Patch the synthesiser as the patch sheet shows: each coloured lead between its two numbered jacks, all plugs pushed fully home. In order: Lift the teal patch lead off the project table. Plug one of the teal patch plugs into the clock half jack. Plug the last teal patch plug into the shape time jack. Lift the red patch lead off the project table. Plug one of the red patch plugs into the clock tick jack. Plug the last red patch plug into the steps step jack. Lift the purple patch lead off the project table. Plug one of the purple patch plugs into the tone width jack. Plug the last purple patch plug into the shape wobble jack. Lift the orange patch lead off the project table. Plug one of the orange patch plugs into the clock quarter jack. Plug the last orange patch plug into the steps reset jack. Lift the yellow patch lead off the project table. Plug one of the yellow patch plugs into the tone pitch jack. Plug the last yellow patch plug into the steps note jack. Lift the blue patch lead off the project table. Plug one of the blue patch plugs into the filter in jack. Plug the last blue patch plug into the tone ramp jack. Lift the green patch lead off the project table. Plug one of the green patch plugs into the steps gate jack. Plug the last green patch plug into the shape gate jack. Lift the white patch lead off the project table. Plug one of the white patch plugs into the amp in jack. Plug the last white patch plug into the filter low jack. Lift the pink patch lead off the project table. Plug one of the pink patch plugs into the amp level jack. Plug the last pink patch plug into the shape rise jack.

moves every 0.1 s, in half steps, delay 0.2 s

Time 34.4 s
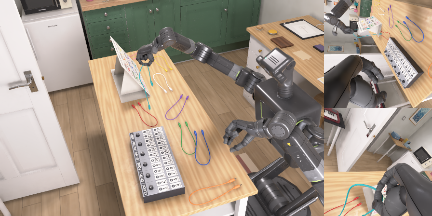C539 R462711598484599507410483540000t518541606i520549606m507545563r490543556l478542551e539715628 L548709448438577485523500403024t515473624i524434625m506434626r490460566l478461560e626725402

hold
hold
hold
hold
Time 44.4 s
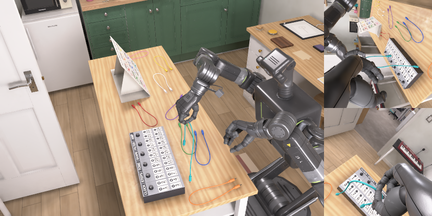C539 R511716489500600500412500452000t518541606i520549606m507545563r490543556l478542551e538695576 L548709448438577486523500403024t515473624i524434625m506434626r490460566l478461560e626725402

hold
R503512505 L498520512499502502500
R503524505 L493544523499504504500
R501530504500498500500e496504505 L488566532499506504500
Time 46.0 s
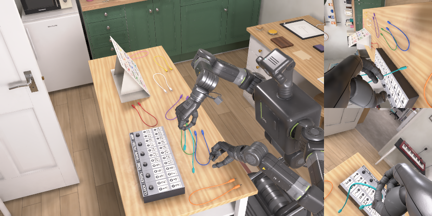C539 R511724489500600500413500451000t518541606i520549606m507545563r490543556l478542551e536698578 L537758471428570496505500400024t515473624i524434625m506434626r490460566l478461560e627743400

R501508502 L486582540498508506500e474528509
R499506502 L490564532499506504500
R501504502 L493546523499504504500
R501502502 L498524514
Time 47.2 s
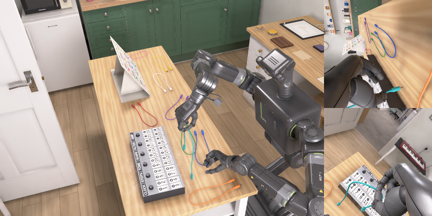C539 R510726489500600500413500452000t518541606i520549606m507545563r490543556l478542551e535699578 L533779481425567501498500400024t515473624i524434625m506434626r490460566l478461560e620752402

L501500502500502500500
hold
hold
hold
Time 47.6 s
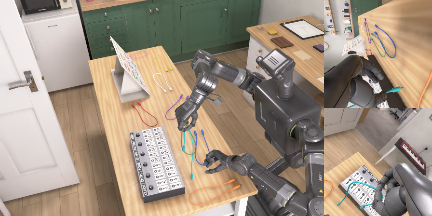C539 R510726489500600500413500452000t518541606i520549606m507545563r490543556l478542551e535699578 L533779481426567502497500400024t515473624i524434625m506434626r490460566l478461560e620752402

hold
hold
L501502502
hold
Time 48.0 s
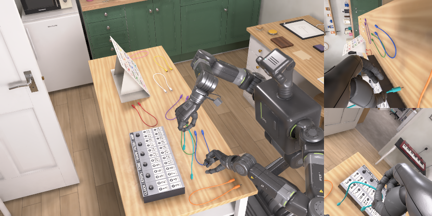C539 R510726489500600500413500452000t518541606i520549606m507545563r490543556l478542551e535699578 L533779481426567502497500400024t515473624i524434625m506434626r490460566l478461560e620752402

hold
hold
hold
hold
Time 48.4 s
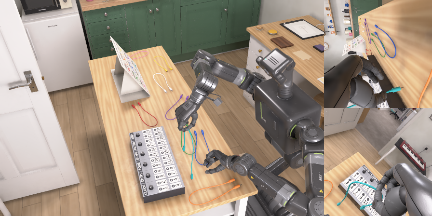C539 R510726489500600500413500452000t518541606i520549606m507545563r490543556l478542551e535699578 L533779481426567502497500400024t515473624i524434625m506434626r490460566l478461560e620752402

hold
hold
hold
hold
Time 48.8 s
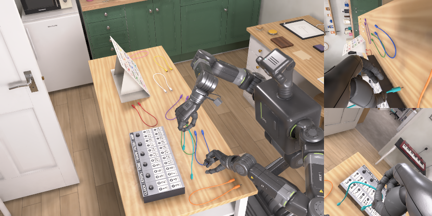C539 R510726489500600500413500452000t518541606i520549606m507545563r490543556l478542551e535699578 L533779481426567502497500400024t515473624i524434625m506434626r490460566l478461560e620752402

hold
hold
hold
hold
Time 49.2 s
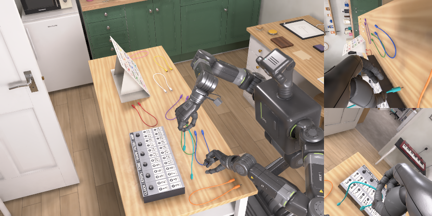C539 R510726489500600500413500452000t518541606i520549606m507545563r490543556l478542551e535699578 L533779481426567502497500400024t515473624i524434625m506434626r490460566l478461560e620752402

hold
hold
hold
hold
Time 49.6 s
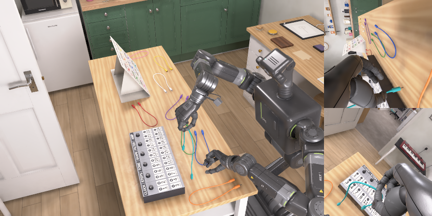C539 R510726489500600500413500452000t518541606i520549606m507545563r490543556l478542551e535699578 L533779481426567502497500400024t515473624i524434625m506434626r490460566l478461560e620752402

hold
hold
hold
hold
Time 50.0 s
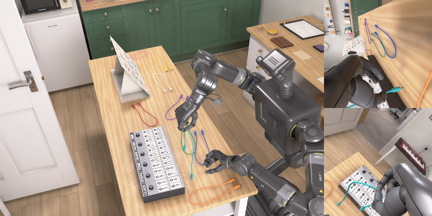C539 R510726489500600500413500452000t518541606i520549606m507545563r490543556l478542551e535699578 L533779481426567502497500400024t515473624i524434625m506434626r490460566l478461560e620752402

hold
hold
L488512505
L473524506
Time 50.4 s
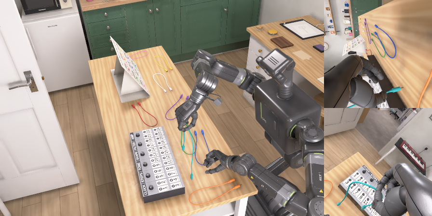C539 R510726489500600500413500452000t518541606i520549606m507545563r490543556l478542551e535699578 L533779481426567502497500400024t515473624i524434625m506434626r490460566l478461560e620752402

L457534510
L451538510502500501500
L453540511
L460534509
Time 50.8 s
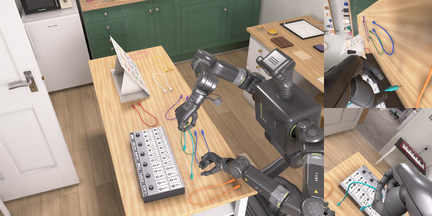C539 R510726489500600500413500452000t518541606i520549606m507545563r490543556l478542551e535699578 L526784482426567502497500400024t515473624i524434625m506434626r490460566l478461560e616755404

L469526507499500502500
L477522506
L484518504
L489512503
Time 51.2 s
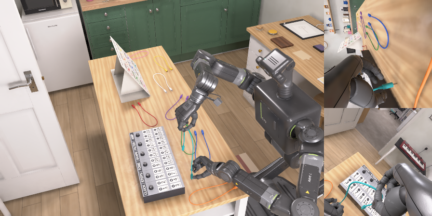C539 R510726489500600500413500452000t518541606i520549606m507545563r490543556l478542551e536699578 L517791483425567503497501400024t515473624i524434625m506434626r490460566l478461560e609759407

hold
hold
hold
hold
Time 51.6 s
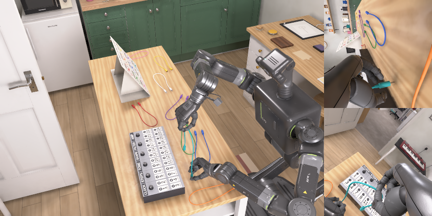C539 R510726489500600500413500452000t518541606i520549606m507545563r490543556l478542551e536699578 L515793483425566503497501400024t515473624i524434625m506434626r490460566l478461560e607760408

L499502502
hold
hold
hold
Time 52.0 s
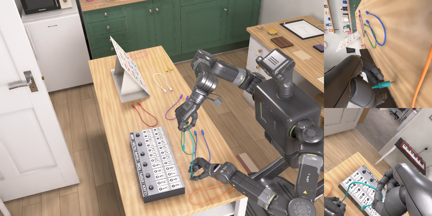C539 R510726489500600500413500452000t518541606i520549606m507545563r490543556l478542551e536699578 L515793483425566503497500400024t515473624i524434625m506434626r490460566l478461560e607760408

hold
hold
hold
hold
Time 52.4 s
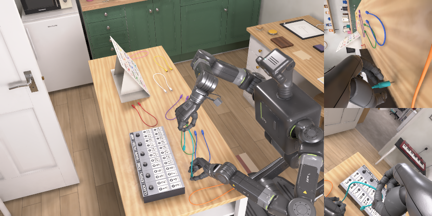C539 R510726489500600500413500452000t518541606i520549606m507545563r490543556l478542551e536699578 L515793483425566503497501400024t515473624i524434625m506434626r490460566l478461560e607760408

hold
hold
hold
hold
